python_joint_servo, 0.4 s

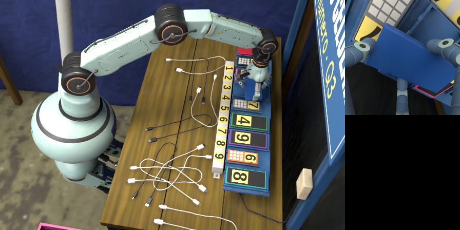R joints 2 46 58 0 67 -80, 626 -28 111, -1 0 -100, 22 98 -1, 76, tips 0 -49 146, 39 23 146, -38 22 146. Torso joints 243. Base. Camera 164 -978 1232, 8 61 -78, 99 -15 -1
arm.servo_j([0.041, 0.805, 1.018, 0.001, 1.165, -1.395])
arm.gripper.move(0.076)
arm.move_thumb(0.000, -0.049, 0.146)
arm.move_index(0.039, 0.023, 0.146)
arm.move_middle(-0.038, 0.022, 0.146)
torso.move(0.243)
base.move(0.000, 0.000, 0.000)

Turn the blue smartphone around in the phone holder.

arm.servo_j([0.036, 0.869, 0.898, 0.003, 1.213, -2.065])
arm.gripper.move(0.061)
arm.move_thumb(0.000, -0.023, 0.141)
arm.move_index(0.009, 0.006, 0.136)
arm.move_middle(-0.010, 0.006, 0.137)
